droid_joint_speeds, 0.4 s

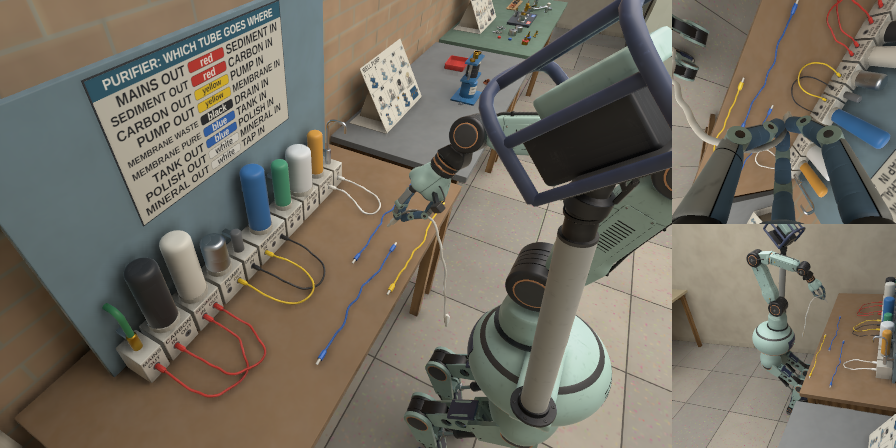R joints 4 -34 131 18 50 -13, 289 39 1115, 41 20 -89, 91 -3 41, 2, tips 0 -8 147, 9 5 148, -9 3 146. Torso joints 204. Base. Camera 48 754 1766, 37 -63 -68, -86 -51 0

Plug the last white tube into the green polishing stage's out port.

[-0.21, 0.35, 0.28, -0.21, -1.21, 0.68, 1.00, 0.000, 0.000, 0.000, 0.000, 0.000, 0.000, 0.000, 0.000, 0.000, 0.000, 0.000, 0.000, 0.000]
